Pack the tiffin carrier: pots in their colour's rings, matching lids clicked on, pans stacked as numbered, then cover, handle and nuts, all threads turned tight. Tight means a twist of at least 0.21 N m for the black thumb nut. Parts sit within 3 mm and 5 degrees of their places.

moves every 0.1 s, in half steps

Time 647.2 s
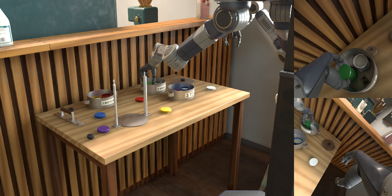C520 R619582685500600500432500573053t515513624i524581625m506581625r490540566l478539559e683588644 L500633673500600500565500424047t515485624i523422625m506422625r490458556l478458551e529575574

L500506496
hold
hold
L499500498
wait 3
Lt500489498i500506499m500504499r500499500
Lt500496500i500502500m500502500
Lt500501500i500499500m500499500r500501500
Lt500502500i500498500m500498500r500501500
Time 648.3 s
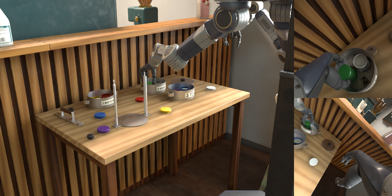C520 R619582685500600500432500573053t515513624i524581625m506581625r490540566l478539559e683588644 L500633673500600500565500424049t514486624i524422626m506422625r490458556l478458551e530575575

Lt500502500i500497500m500497500
Lm500498500
L501496497m500499500
L500490496r500501502l500501503
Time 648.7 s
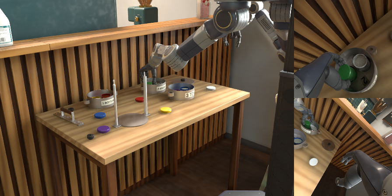C520 R619582685500600500432500573053t515513624i524581625m506581625r490540566l478539559e683588644 L500633673500600500565500424053t514488624i524419626m506419625r490458556l478458551e530575575

L500484496t500499500r500501506
L500480496r500500505l501502506
L501480497r500500503l500501503
L499488498r500500502l500500503
